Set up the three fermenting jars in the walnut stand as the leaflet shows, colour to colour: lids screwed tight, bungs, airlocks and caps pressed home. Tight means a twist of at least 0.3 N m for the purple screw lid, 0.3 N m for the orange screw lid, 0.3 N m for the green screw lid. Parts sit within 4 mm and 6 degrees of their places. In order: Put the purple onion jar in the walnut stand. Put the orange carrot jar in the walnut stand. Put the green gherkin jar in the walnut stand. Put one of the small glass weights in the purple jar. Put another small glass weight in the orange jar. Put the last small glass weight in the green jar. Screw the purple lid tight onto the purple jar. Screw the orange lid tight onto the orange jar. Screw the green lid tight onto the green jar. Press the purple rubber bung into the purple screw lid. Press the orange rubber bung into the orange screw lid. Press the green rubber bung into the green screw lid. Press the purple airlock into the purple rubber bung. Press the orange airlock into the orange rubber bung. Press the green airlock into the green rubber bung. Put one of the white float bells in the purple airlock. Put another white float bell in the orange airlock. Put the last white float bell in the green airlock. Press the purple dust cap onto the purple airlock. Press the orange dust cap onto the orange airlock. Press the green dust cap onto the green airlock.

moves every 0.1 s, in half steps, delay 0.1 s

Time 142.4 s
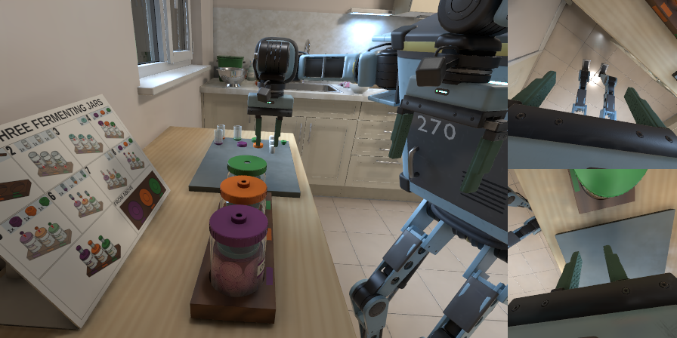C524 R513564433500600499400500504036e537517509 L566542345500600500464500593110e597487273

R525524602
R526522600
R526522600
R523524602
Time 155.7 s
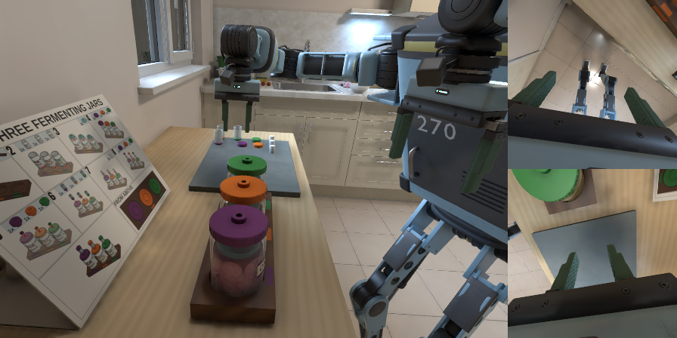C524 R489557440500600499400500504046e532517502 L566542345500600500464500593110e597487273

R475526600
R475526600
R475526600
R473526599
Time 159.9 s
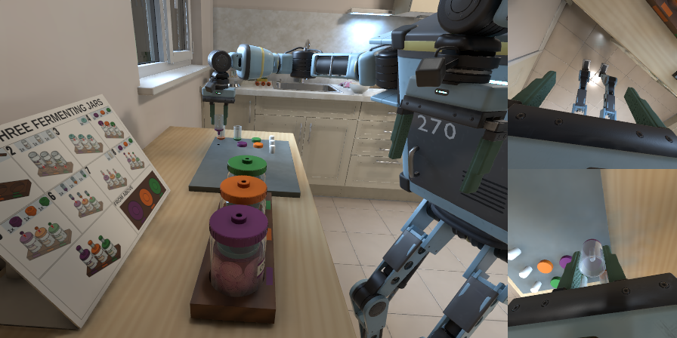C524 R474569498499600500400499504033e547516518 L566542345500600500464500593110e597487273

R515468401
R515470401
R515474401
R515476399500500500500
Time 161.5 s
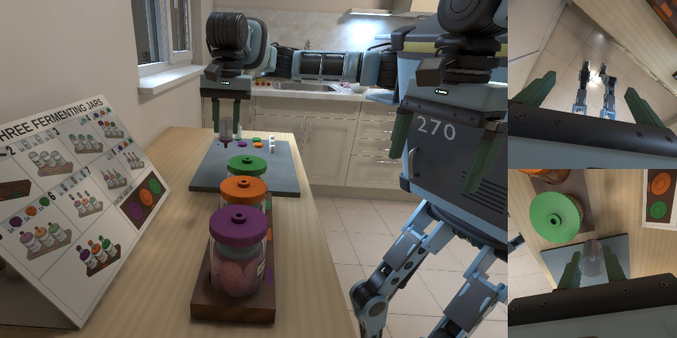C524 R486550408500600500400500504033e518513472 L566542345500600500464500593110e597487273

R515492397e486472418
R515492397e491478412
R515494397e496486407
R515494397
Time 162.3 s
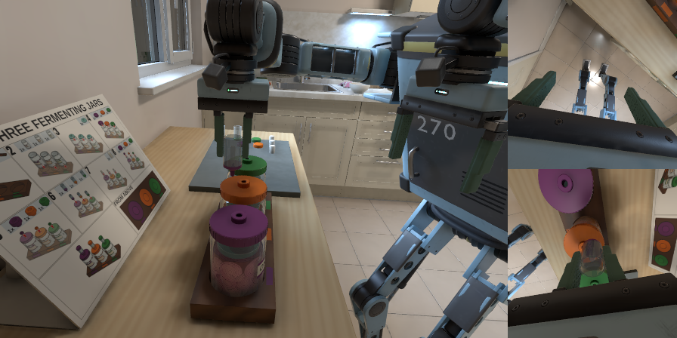C524 R493548362500600500400500504033e519507429 L566542345500600500464500593110e597487273

R514504407
R512504425
R507504446
R503504474
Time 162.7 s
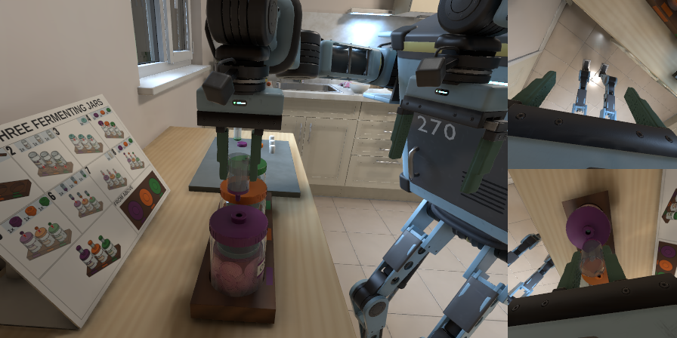C524 R496549343500600500400500504033e528506411 L566542345500600500464500593110e597487273

R501502492
hold
hold
R500504502
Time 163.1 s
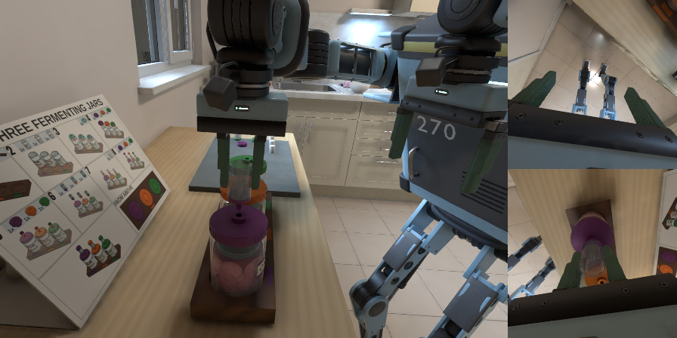C524 R496549341500600500400500504033e528506410 L566542345500600500464500593110e597487273

R501510504e495500509
R501516504
R500516502
R500518500
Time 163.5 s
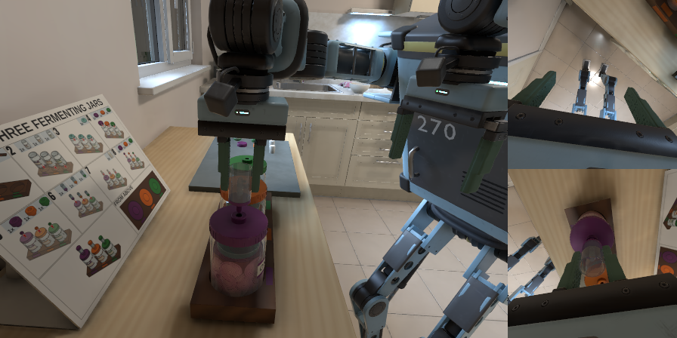C524 R496552342500600500400500504033e527507412 L566542345500600500464500593110e597487273

R500518498
R500520500
R500520500
R500520500
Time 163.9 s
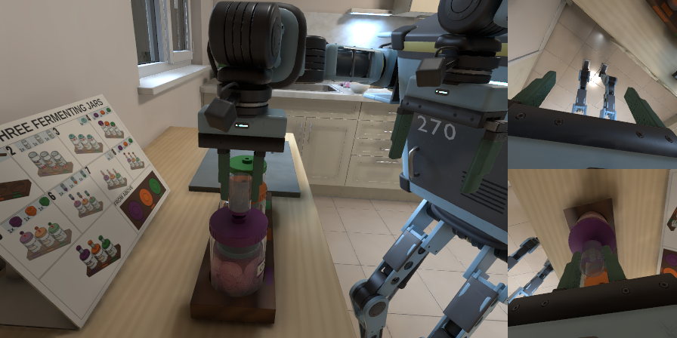C524 R496555342500600500400500504033e527509412 L566542345500600500464500593110e597487273

R500524500
R500526500
hold
hold
R500516500
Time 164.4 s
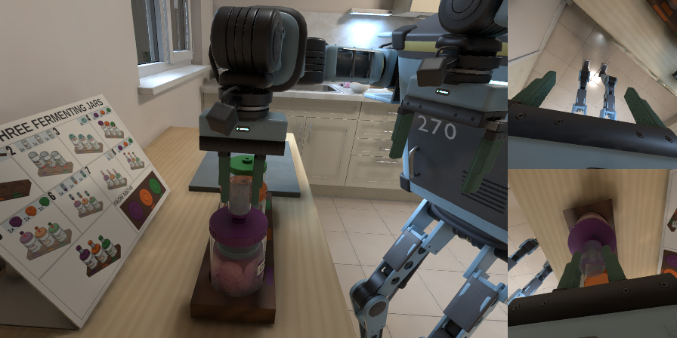C524 R496556342499600499400499504033e527509412 L567542345500600500464500593110e597487273

R500508500
R500502500
R500500500
R500498500
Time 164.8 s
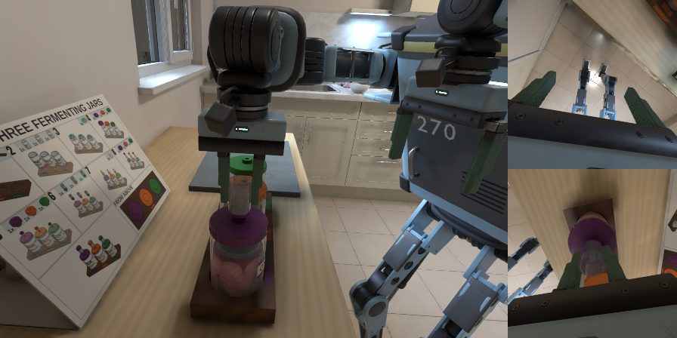C524 R496556342500600500400500504033e527509412 L566542345500600500464500593110e597487273

hold
hold
R500498500500500500513
hold
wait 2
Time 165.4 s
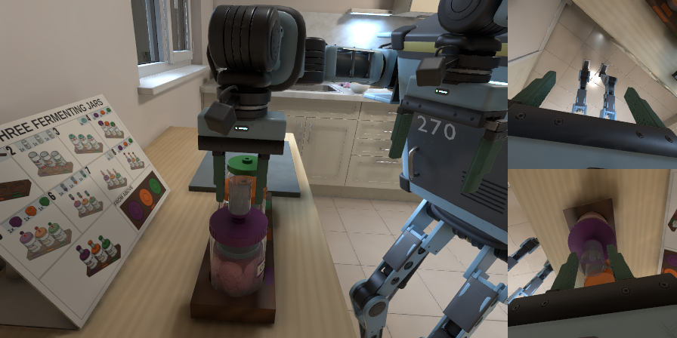C524 R496555342500600500400500504046e527509412 L566542345500600500464500593110e597487273

R500488500
R500466500
R500452502
R501452504
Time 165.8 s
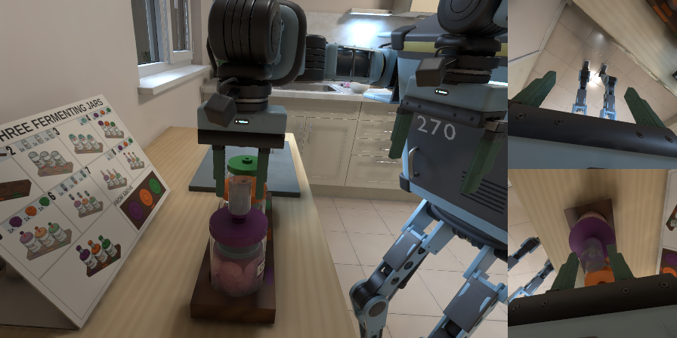C524 R496550342500600500400500504046e528506411 L566542345500600500464500593110e597487273

R499460520
R494470544e476484547
R489484569e464494576
R487494589e462504596
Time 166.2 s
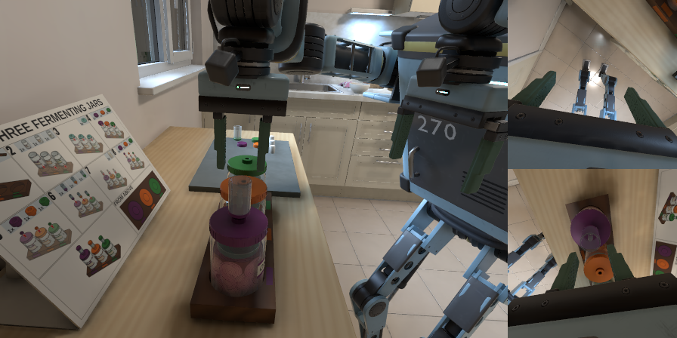C524 R496542348500600500400500504046e523502421 L566542345500600500464500593110e597487273

R487502601
R487508605
R487514605
R487514603
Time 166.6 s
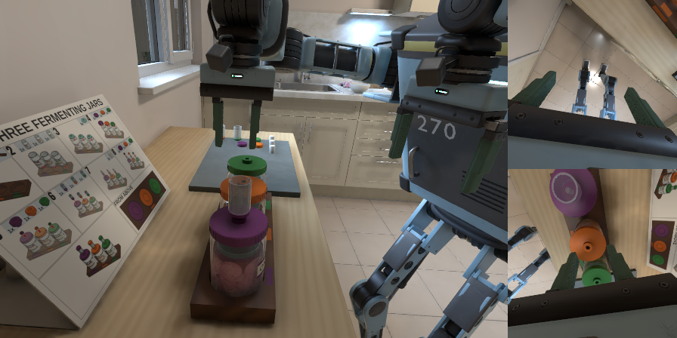C524 R493543370500600500400500504046e517506444 L566542345500600500464500593110e597487273

R487516603e496512598
R487518603
R485518603
R485520601
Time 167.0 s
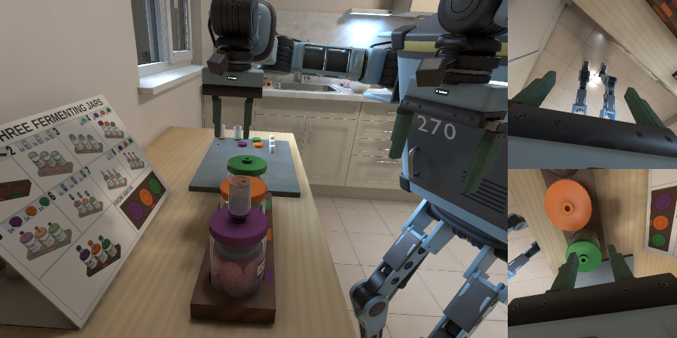C524 R490547393500600500400500504046e517509466 L566542345500600500464500593110e597487273

R487520601
R487520601
R487520601e530506584
R485520601e532502579
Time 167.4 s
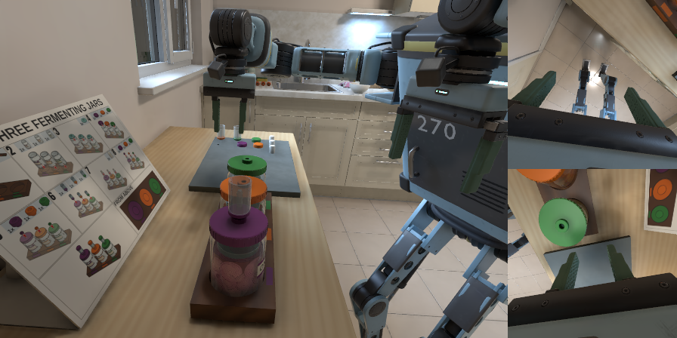C524 R487551416500600500400500504046e522512485 L566542345500600500464500593110e597487273

R485522601e537506575
R487522601e540506570
R487522601
R487522601
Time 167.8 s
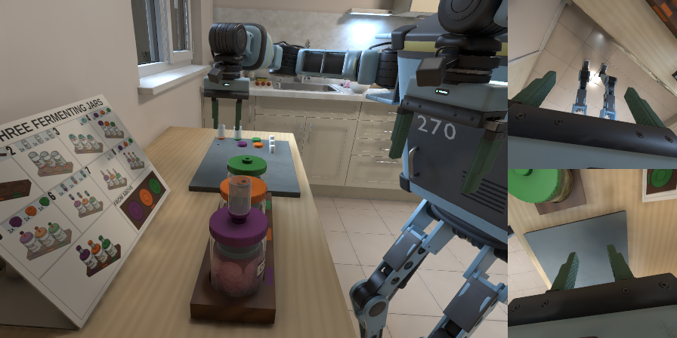C524 R484555438500600500400500504046e531513501 L566542345500600500464500593110e597487273

R487524601
R485520601
R485520601
R485522601
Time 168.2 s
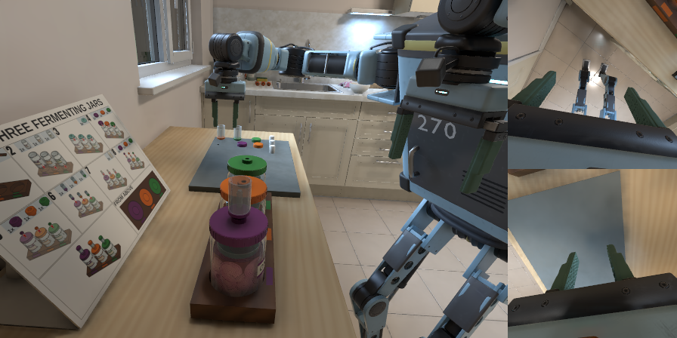C524 R481560461500600500400500504046e540514512 L566542345500600500464500593110e597487273

R487522599
R487522601
R485522601
R485522601
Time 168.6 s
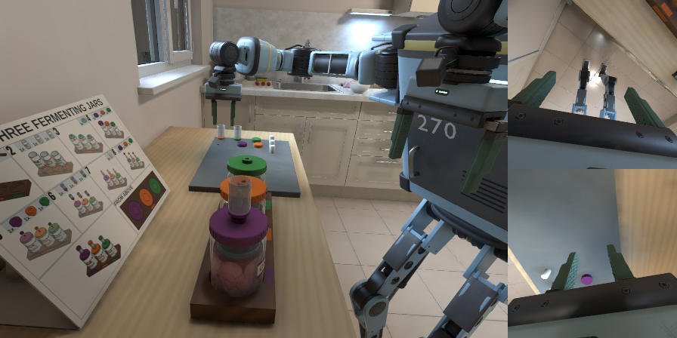C524 R478565484500600500400500504046e547515519 L566542345500600500464500593110e597487273

R485522601
R487522601
R487520601
R485520603
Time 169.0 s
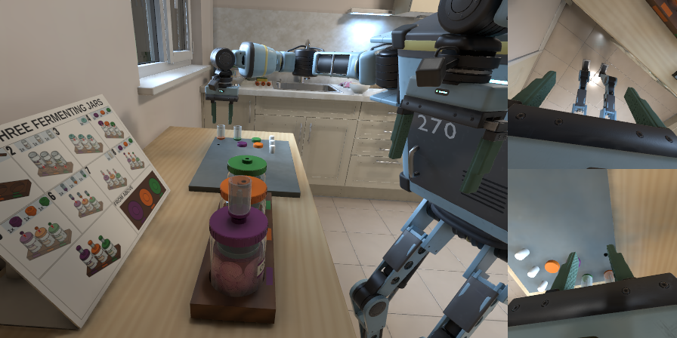C524 R476570506500600500400500504046e551515521 L566542345500600500464500593110e597487273

R485518599
R486518595e489498493
R487514583
R490508565
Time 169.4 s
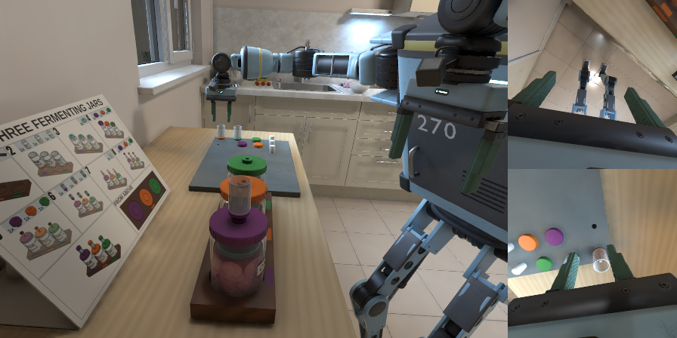C524 R472574530500600500400500504046e548515520 L566542345500600500464500593110e597488273

R493506539
hold
hold
R500500500
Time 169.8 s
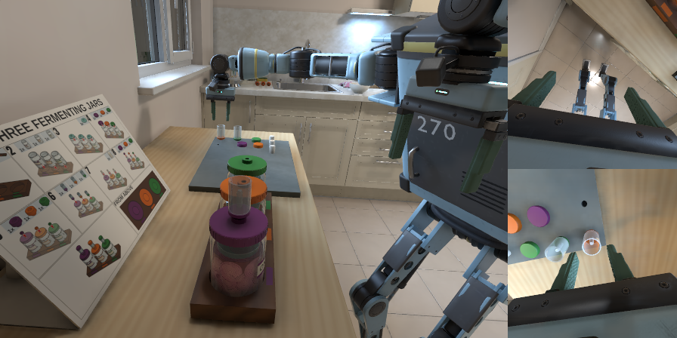C524 R472575535500600500400500504046e547516518 L566542345500600500464500593110e597487273

hold
R500510500
R500528498
R500544498
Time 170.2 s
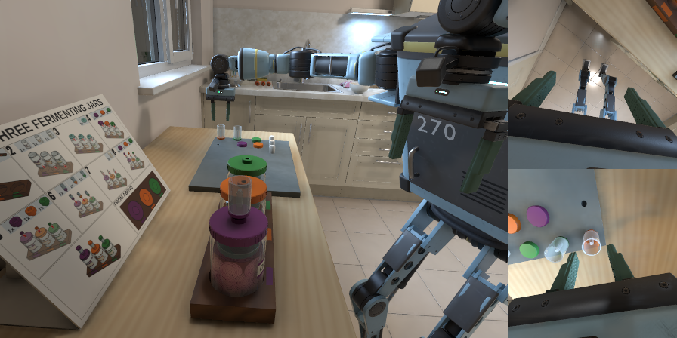C524 R472577535500600500400500504046e547516518 L566542345500600500464500593110e597487273

R500552500
R500548500
R500538498
R500526500
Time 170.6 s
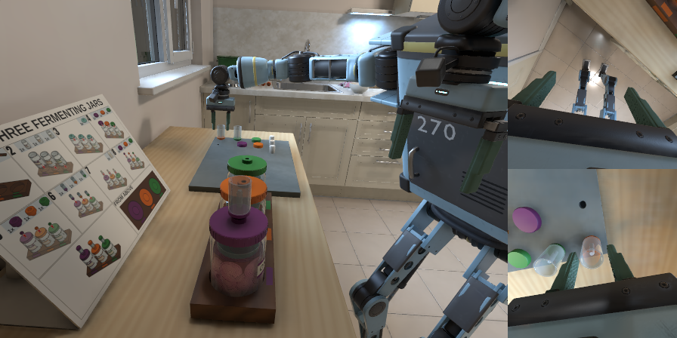C524 R472587535500600500400500504046e546520517 L566542345500600500464500593110e597487273

R500512500
hold
hold
R500498500500500500460
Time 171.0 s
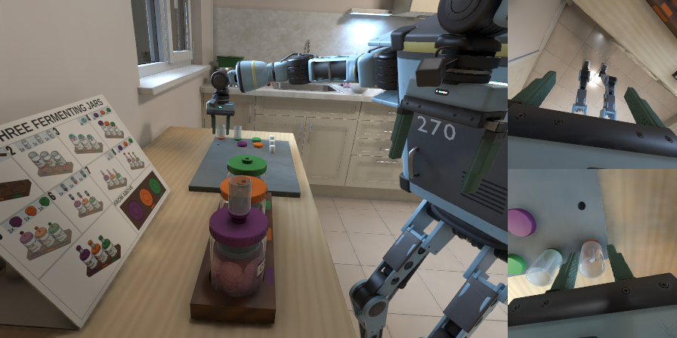C524 R472590535500600500400500504046e545520517 L566542345500600500464500593110e597487273

R500500500500500500460
R500500500500500500462
hold
hold
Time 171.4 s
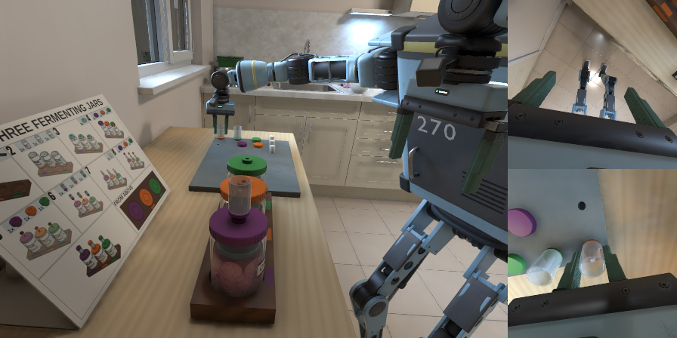C524 R472589535500600500400500504033e545520517 L566542345500600500464500593110e597487273

hold
R500478500
R500454498
R504442484
R507440465
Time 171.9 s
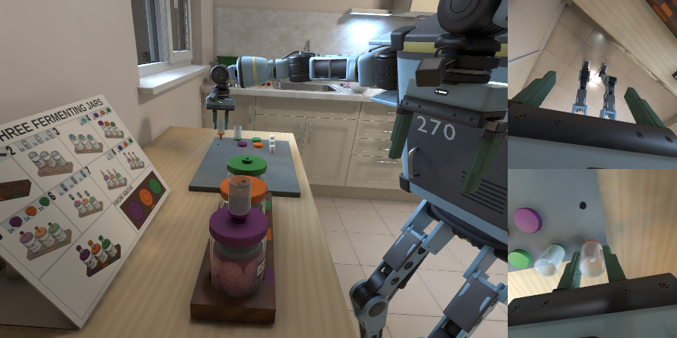C524 R472581533500600500400500504033e547517518 L566542345500600500464500593110e597487273

R510440441
R512444419
R516452407
R516460405
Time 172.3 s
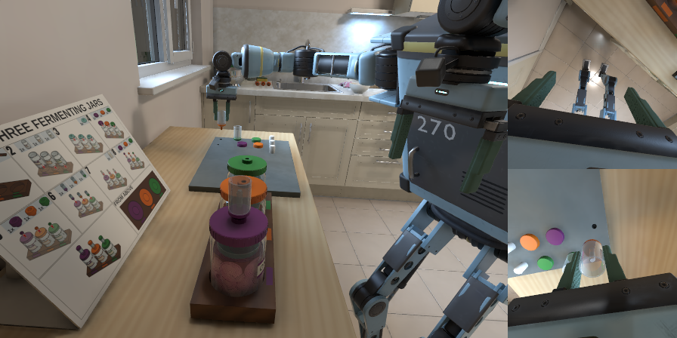C524 R475569517499600501400499504033e551514522 L566542345500600500464500593110e597487273

R516464403
R517468401
R517472399e485492490
R515474397e480492485
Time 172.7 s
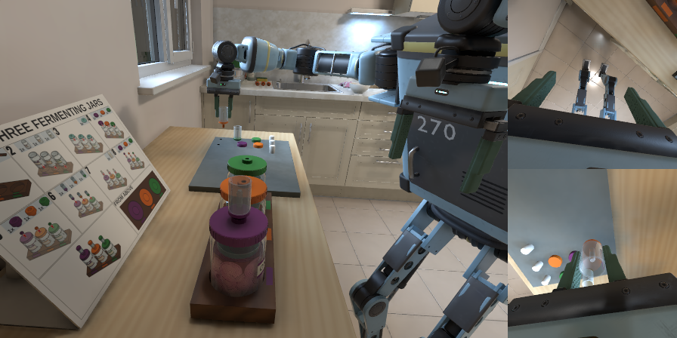C524 R478562495500600500400499504033e550513521 L566542345500600500464500593110e597487273

R515474397
R517478399
R517478399
R517480397
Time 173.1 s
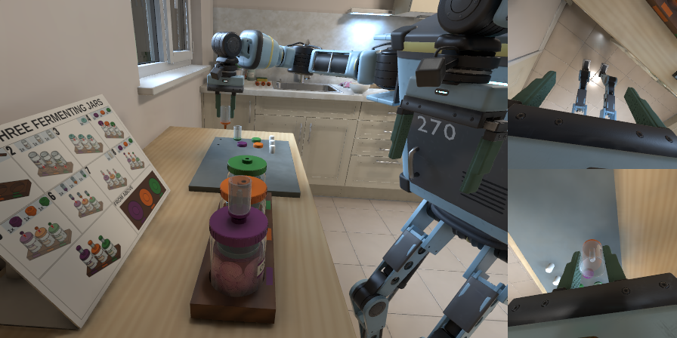C524 R481557473500600500400500504033e544513516 L566542345500600500464500593110e597487273

R517480397
R517482399
R517484399e458494452
R515484397e458492448
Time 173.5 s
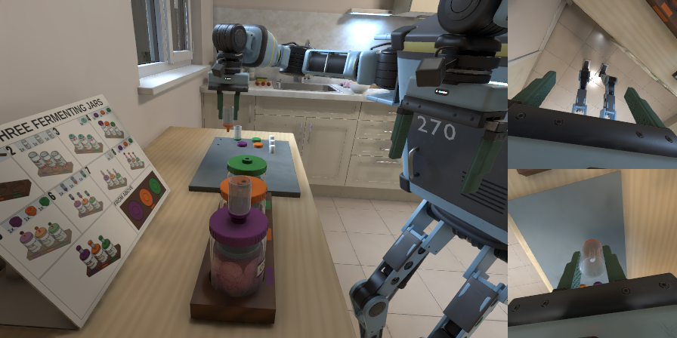C524 R485553450500600500400500504033e535513507 L566542345500600500464500593110e597487273

R515486397e457494442
R517488397
R517488397
R515488397
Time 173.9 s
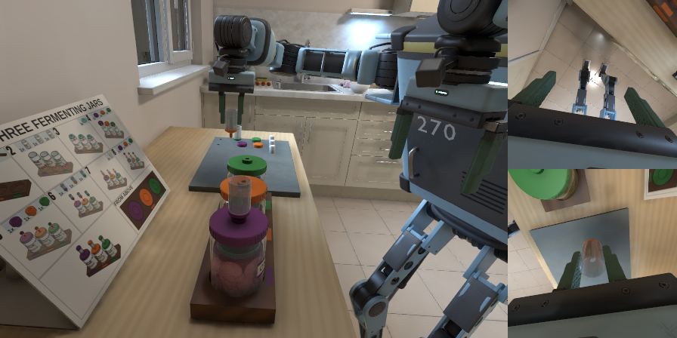C524 R488550427500600500400500504033e525512492 L566542345500600500464500593110e597487273

R515492397
R517492397e470490420
R517492397e474488416
R517494397e479492415
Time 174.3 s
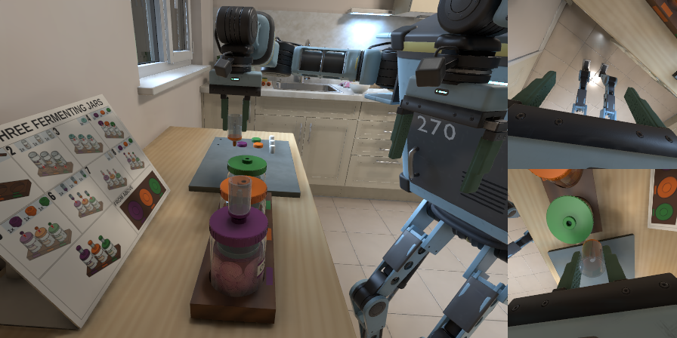C524 R492548404500600500400500504033e518510474 L566542345500600500464500593110e597487273

R515500397e483496411
R515500397e489496410
R517500401e495494411
R516504407
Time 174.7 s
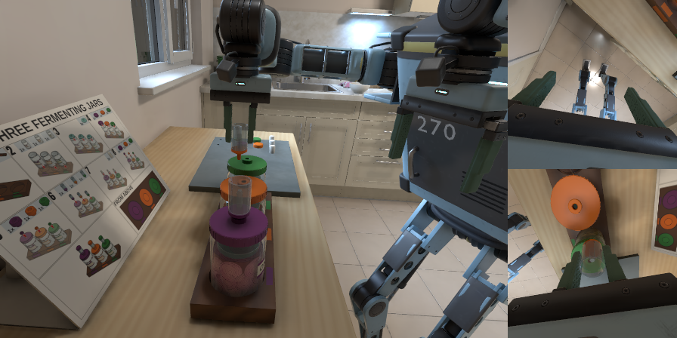C524 R495548382500600500400500504033e516509454 L566542345500600500464500593110e597487273

R512506425
R507506446
R504504472498500500500
hold
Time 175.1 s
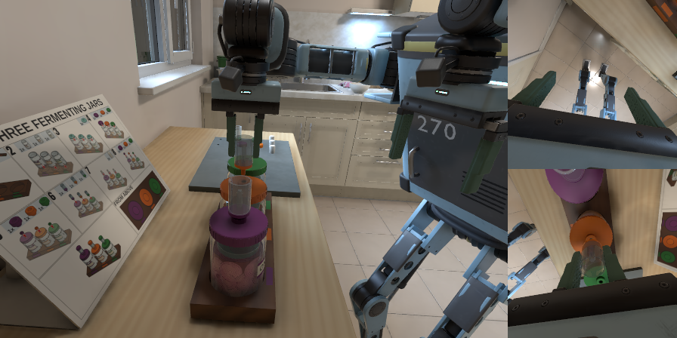C524 R497549369500600500400500504033e517509442 L566542345500600500464500593110e597487273

hold
hold
R502504502
R503510504
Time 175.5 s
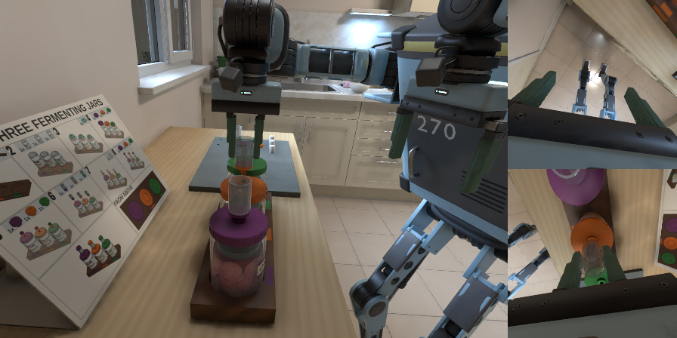C524 R497549370500600499400500504033e517509443 L566542345500600500464500593110e597487273

R501514504
R500516502
R500518500
R500520500
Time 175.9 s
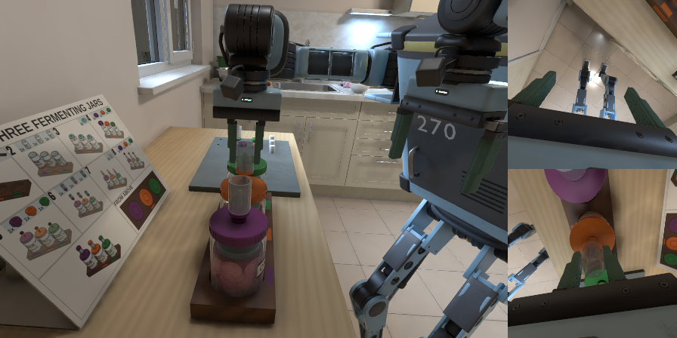C524 R498553370500600499400500504033e516511443 L566542345500600500464500593110e597487273

R500520500
R500518500
R500518500
R500524500
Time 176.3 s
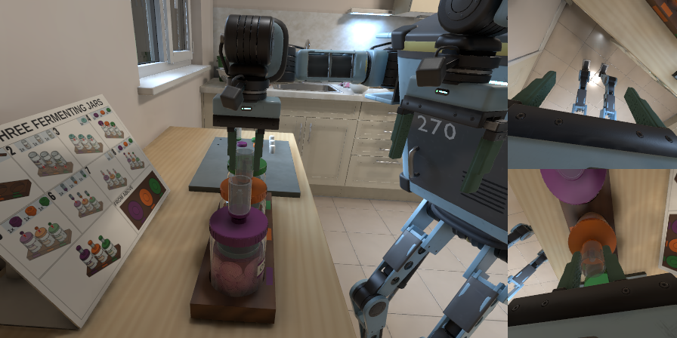C524 R498555370500600499400500504033e516513444 L567542345500600500464500593110e597487273

R500526500
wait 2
R500516502
R500508502
R500502500
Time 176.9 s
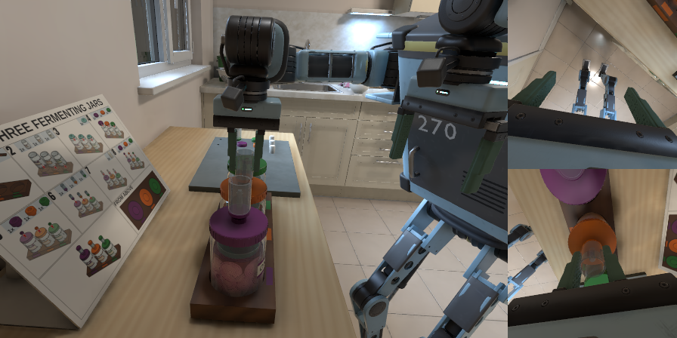C524 R498556370500600499400500504033e516513444 L567542345500600500464500593110e597487273

R500498500
hold
hold
R500498502500500500513
hold
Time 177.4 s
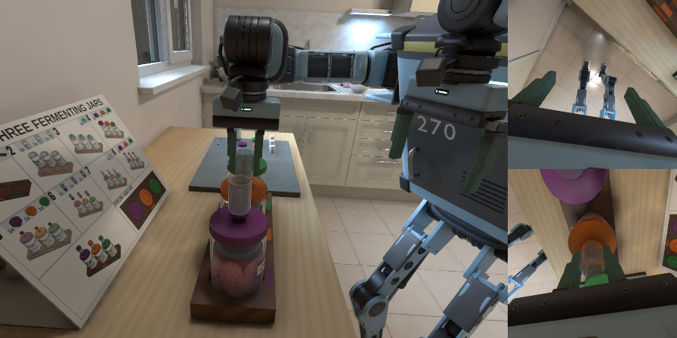C524 R497556370500600499400500504033e516513444 L566542345500600500464500593110e597487273

hold
hold
R500488500
R500466500e500474498
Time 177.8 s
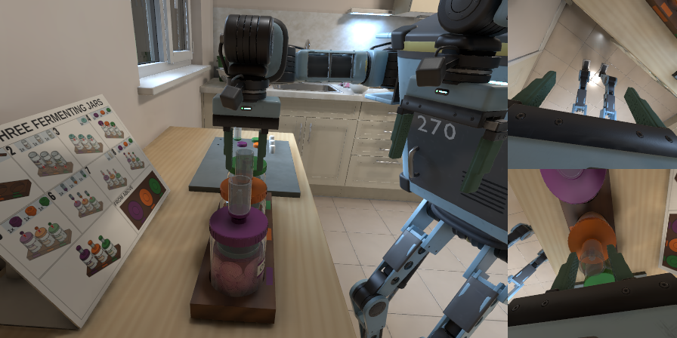C524 R497555370500600500400500504046e516513444 L566542345500600500464500593110e597487273

R500450500
R501450504
R499460520e500472518
R496474546e498468546
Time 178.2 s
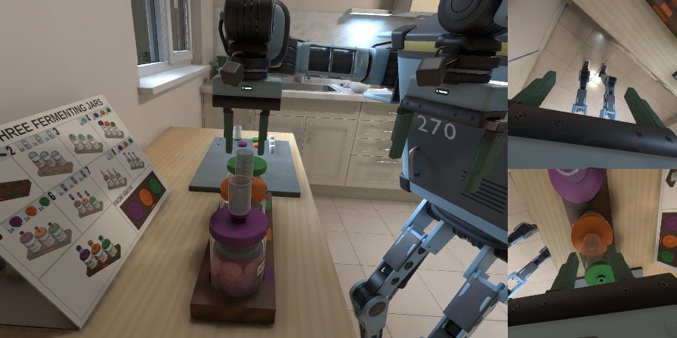C524 R498545371501600499400501504046e517506445 L566542345500600500464500593110e597487273

R497486574e497482570
R496498596500500500500e500500593
R495508604
R495512606
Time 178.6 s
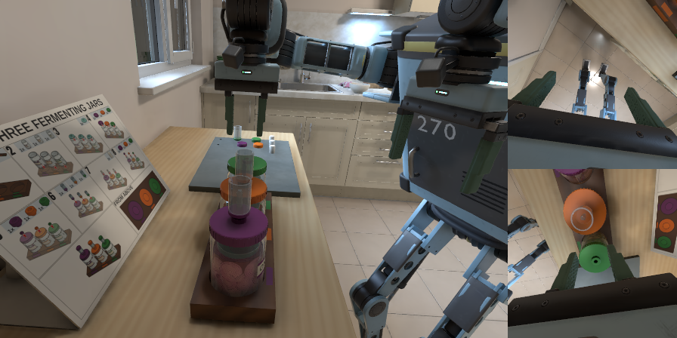C524 R497543389500600499400500504046e517504464 L566542345500600500464500593110e597487273

R495516606
R495518606
R495518604
R495520604e536508585
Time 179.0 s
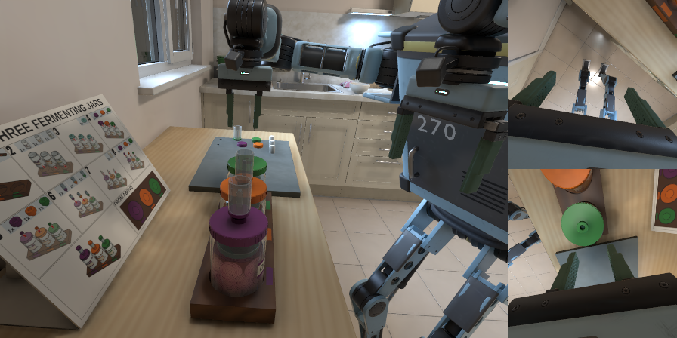C524 R495546412500600499400500504046e522509485 L566542345500600500464500593110e597487273

R493522604e542506584
R493524604e548508583
R495524604
R495524604
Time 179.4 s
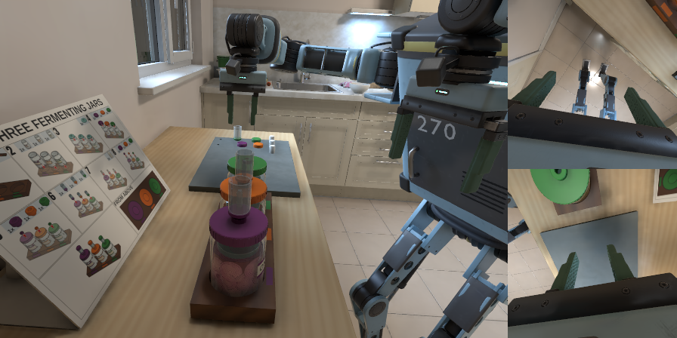C524 R494551435500600499400500504046e533510504 L566542345500600500464500593110e597487273

R493524604
R493524602
R495524602
R495526604
